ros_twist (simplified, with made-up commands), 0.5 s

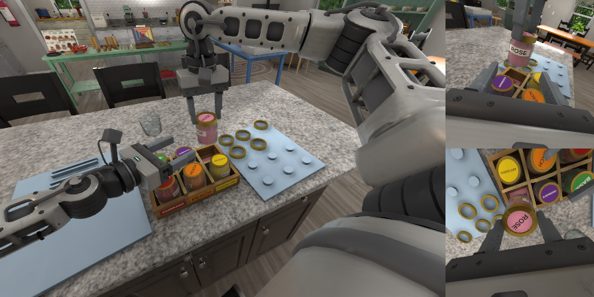R 466 -243 183, 0 0 -100, 22 98 0, 59. L 438 -145 139, 26 -96 -14, -96 -26 0, 75. Base. Head -35 42. Camera 109 -48 426, 61 -43 -66, -58 -82 0

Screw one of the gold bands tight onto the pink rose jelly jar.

right_twist: {linear: {x: -0.001, y: 0.001, z: 0.000}, angular: {x: 0.00, y: 0.00, z: 1.75}}
right_gripper: {position: 0.046}
left_twist: {linear: {x: 0.042, y: -0.150, z: 0.000}, angular: {x: 0.00, y: 0.00, z: 0.00}}
left_gripper: {position: 0.075}
cmd_vel: {linear: {x: 0.000, y: 0.000}, angular: {z: 0.000}}
head: {pan: 0.00, tilt: 0.00}
